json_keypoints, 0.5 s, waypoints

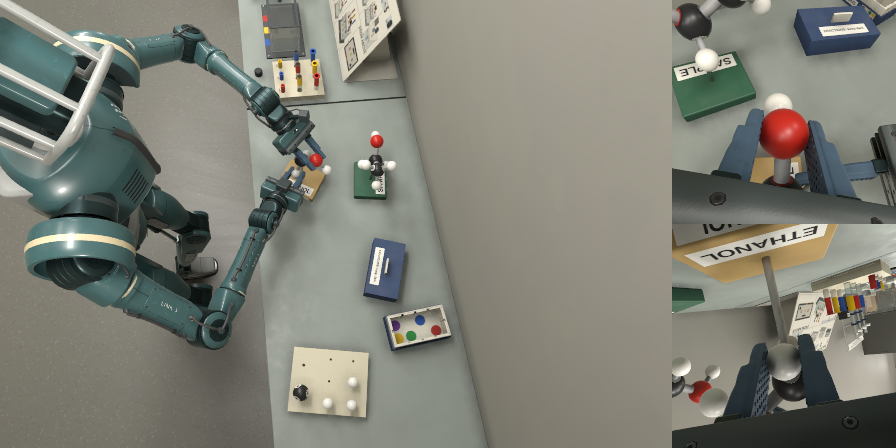R 474 92 107, 48 80 -35, -86 52 1, 24. L 529 95 167, 58 -53 -62, -69 -72 -3, 35. Base. Camera 430 -539 1292, 11 36 -93, 99 -13 6
{"right": {"points": [416.1, -4.0, 148.8, 493.2, 80.8, 106.9, 455.3, 103.8, 107.2]}, "left": {"points": [460.1, 158.9, 241.1, 510.7, 75.7, 165.8, 548.2, 115.3, 167.2]}, "base": [0.0, 0.0, 0.000]}

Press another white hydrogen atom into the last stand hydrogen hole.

{"right": {"points": [413.5, -8.6, 146.5, 486.9, 79.5, 107.0, 456.6, 97.7, 107.1]}, "left": {"points": [463.4, 159.9, 243.2, 522.5, 88.3, 166.5, 536.4, 102.7, 166.5]}, "base": [0.1, 0.2, 0.000]}
